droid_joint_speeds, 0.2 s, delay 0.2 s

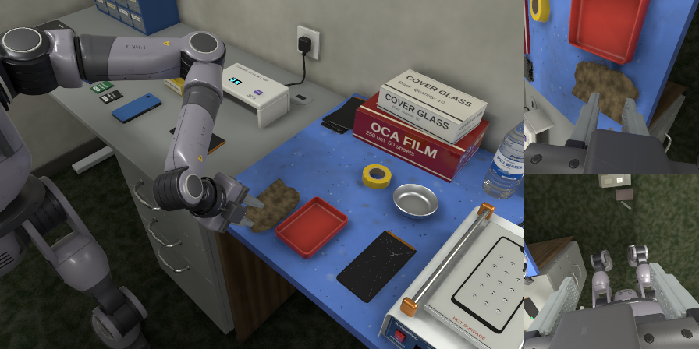R joints 136 1 -105 66 -43 98 -117, 403 11 392, 0 0 -100, 0 -100 0, 94. L joints 70 63 -91 114 47 -107 52, 387 431 51, 5 64 -77, 2 -77 -64, 32. Torso joints 316. Camera 798 97 667, -53 48 -70, 70 71 -5

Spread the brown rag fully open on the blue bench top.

[0.00, 0.00, 0.00, 0.00, 0.00, 0.00, 0.00, 0.00, 0.02, 0.05, 0.26, -0.12, 0.34, -0.06, 0.44, 0.70, 0.000]
